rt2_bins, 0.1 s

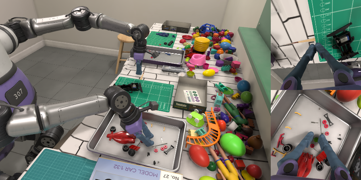R 753 -143 22, 51 5 -86, 10 -99 0, 16. L 667 274 49, 0 0 -100, -3 -100 0, 0. Camera 757 -616 573, -10 81 -58, 99 13 2

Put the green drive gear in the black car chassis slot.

0 128 128 128 128 128 128 214 128 128 128 128 128 128 255
